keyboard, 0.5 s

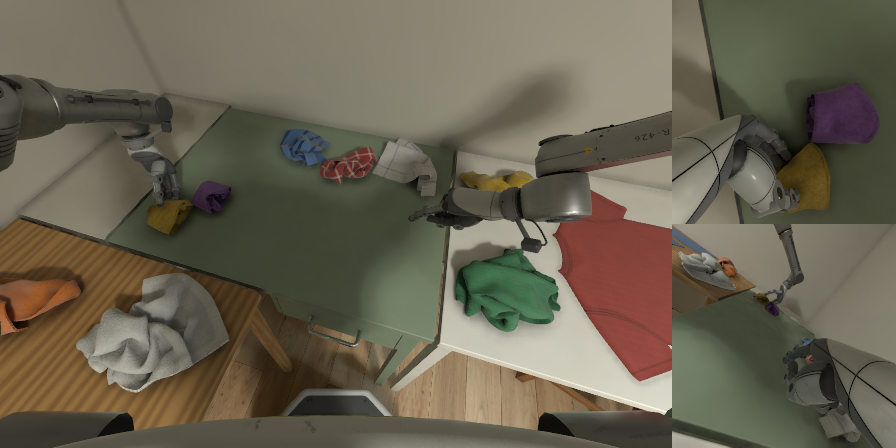R 241 543 387, -21 97 12, -85 -24 47, 0, tips 27 86 102, 31 119 131, 5 43 70, -11 41 64. L -445 576 499, 11 62 -78, 9 -78 -61, 40, tips 14 -22 134, 25 -79 135, 6 -78 135, -11 -79 131. Base. Head 0 53. Camera 1395, 0 80 59, 100 0 0

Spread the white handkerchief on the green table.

L> r7 w1 middle 0 1 1
